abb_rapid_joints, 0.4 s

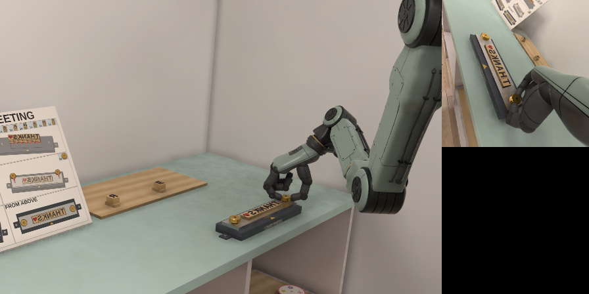R joints 45 15 94 38 -102 -74, 506 -244 28, 1 0 -100, 77 64 0, 10, tips 23 35 128, 24 75 130, 8 52 86, -13 49 77. Torso joints 647. Base. Camera -331 1103 585, 60 -75 -26, -76 -64 8
MoveAbsJ [44.5,15.5,94.0,37.8,-101.6,-73.6], vmax, fine, tool0;
g_MoveTo 9.8;
Set_thumb [22.7,34.7,127.9];
Set_index [23.7,75.3,129.6];
Set_middle [8.4,51.7,86.5];
Set_ring [-13.2,48.6,76.8];
Set_torso [647.0];
Set_base [0.0,0.0,0.0];

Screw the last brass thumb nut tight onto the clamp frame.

MoveAbsJ [44.6,13.5,97.0,36.7,-98.9,-68.3], vmax, fine, tool0;
g_MoveTo 0.0;
Set_thumb [24.1,48.8,122.0];
Set_index [26.4,60.5,121.8];
Set_middle [8.4,51.7,80.2];
Set_ring [-13.2,49.0,71.7];
Set_base [0.1,0.0,0.0];
